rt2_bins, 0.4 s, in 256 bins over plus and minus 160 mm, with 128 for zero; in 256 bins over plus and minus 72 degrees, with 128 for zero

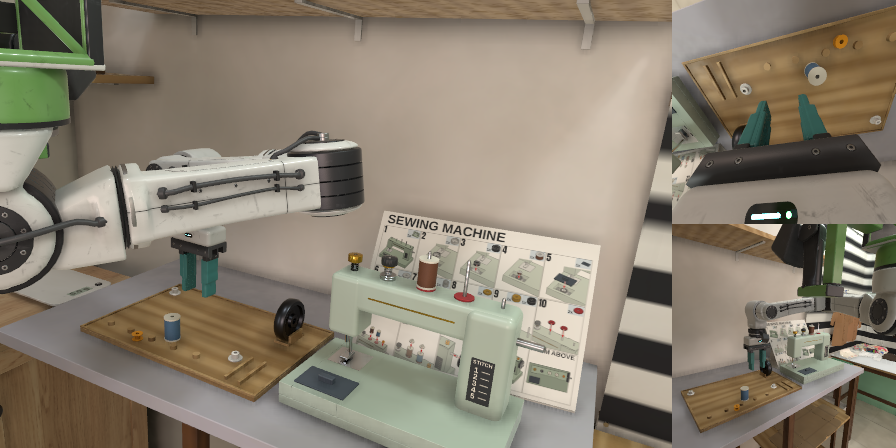R 736 203 134, -1 -1 -100, -12 99 -1, 40. Base. Camera 126 -556 540, 78 57 -27, 60 -79 6

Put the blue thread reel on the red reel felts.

0 114 168 103 128 128 128 145 128 128 128
